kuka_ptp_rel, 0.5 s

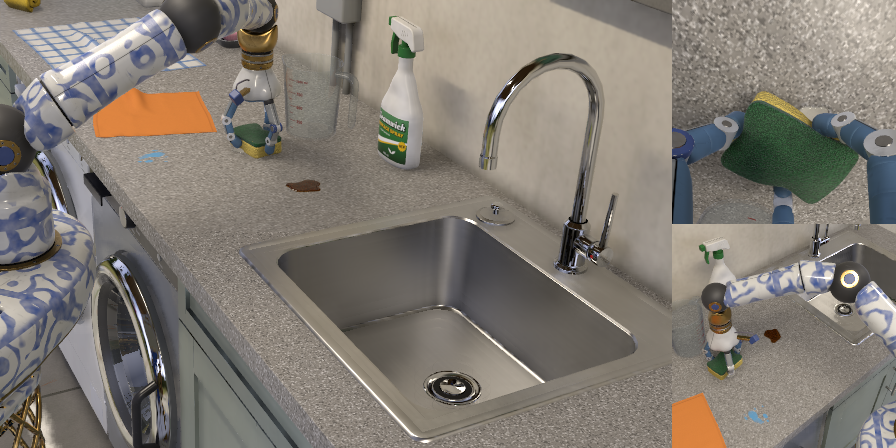R joints -133 -61 -124 68 -50 74 -49, 608 -199 930, 0 -1 -100, 57 82 -1, 60, tips 0 -41 147, 31 17 147, -33 18 147. Torso joints 541. Camera -1147 -834 1697, 86 23 -45, 28 -96 5

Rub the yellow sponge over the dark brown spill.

PTP_REL {A1 0.91, A2 2.76, A3 -0.42, A4 5.70, A5 1.32, A6 -2.52, A7 2.56}
GRIP(44.7)
SET_torso({t1 -0.9})
